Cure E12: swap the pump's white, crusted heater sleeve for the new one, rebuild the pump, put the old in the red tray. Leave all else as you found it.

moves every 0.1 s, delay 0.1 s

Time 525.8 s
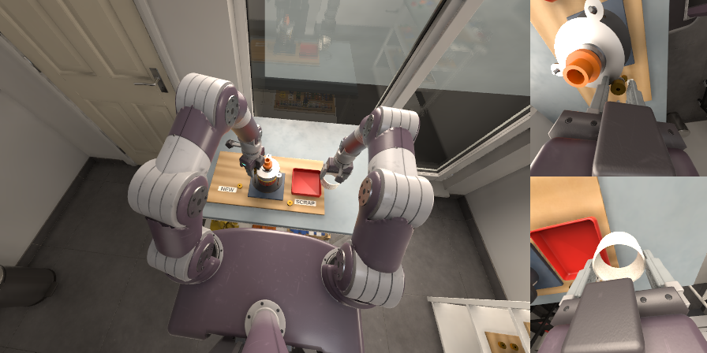C560 R575699356500600500599500488084e567581321 L488677351500600500454500411033e475560316 E507560

L499499499500438499500
L500499499499438499500
L500499499499438499500
L499499499500438500500
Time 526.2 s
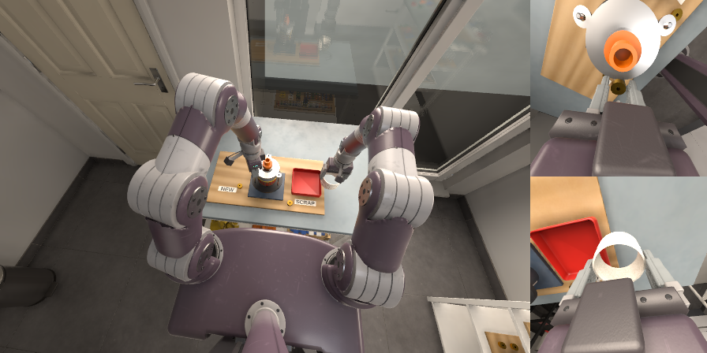C560 R575699356500600500599500488084e567581321 L488677351500600500540500408033e475560315 E507560

L499500499500438500500
L500499499500438499500
L499499499500438499500
L499499499500438499500
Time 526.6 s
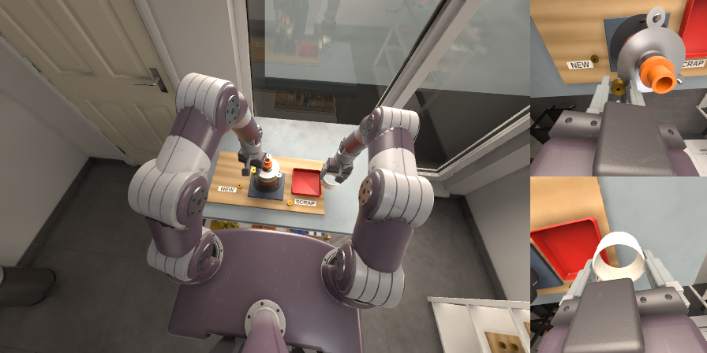C560 R575699356500600500599500488084e567581321 L488677351500600500596500474033e475560315 E507560

L499500498500438499500
L500499498500438499500
L500499499500439499500
L499499499500439499500
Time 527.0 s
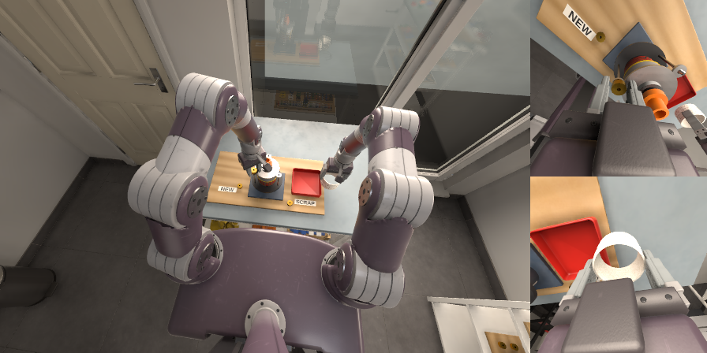C560 R575699356500600500599500488084e567581321 L488677351500600500581500558033e475560315 E507560

L499499499499438499500
L499499499499438499500
L499499499500438500500
L499500499500438500500
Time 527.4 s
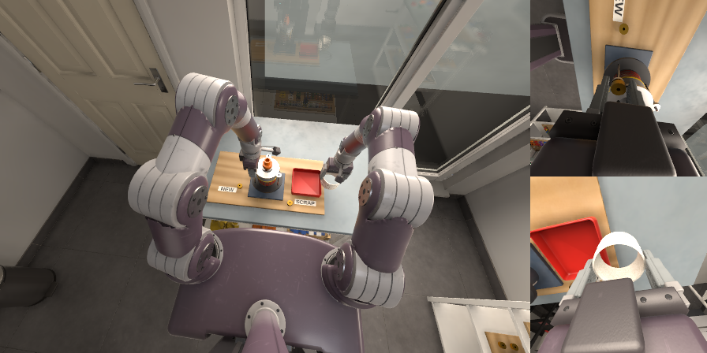C560 R575699356500600500599500488084e567581321 L488677351500600500507500600033e475560316 E507560

L500499499500438499500
L500499499500443499467
L499499499500463500500
L499500499500485500500
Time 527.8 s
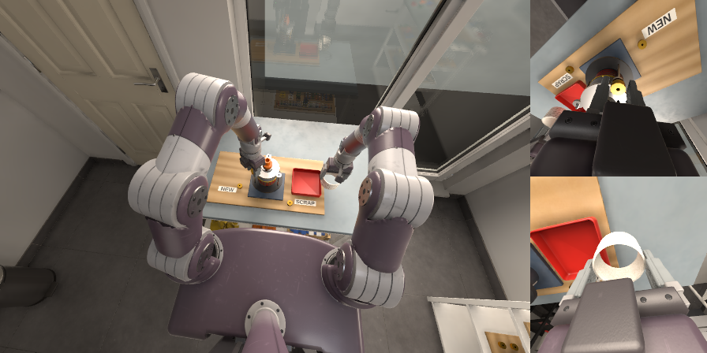C560 R575699356500600500599500488084e567581321 L488677351500600500428500570025e475560316 E507560

hold
L499500499500504500500
L499500499500525500500
L499500499500547501500
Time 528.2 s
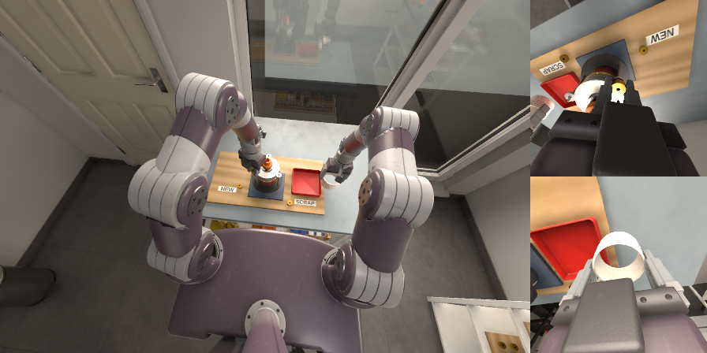C560 R575699356500600500599500488084e567581321 L488677351500600500421500561024e475560316 E507560

L499500499501559501500
L499500499501562501500
L499500499501562500500
L499500499501562500500
